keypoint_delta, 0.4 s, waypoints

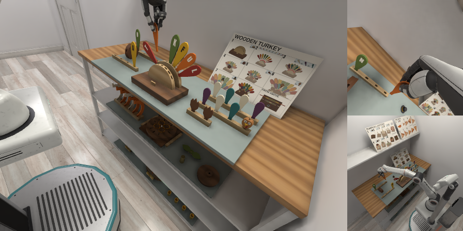R -86 211 1014, 19 98 -9, 64 -5 77, 1, tips 22 56 177, 30 79 178, 6 77 178, -14 57 94, -31 56 85. Base. Camera 1297, 8 65 76, 99 -12 0

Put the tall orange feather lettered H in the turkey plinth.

R447484376571457438565458431t500516495i499490496m500493497r500500500l500500500 B500500500
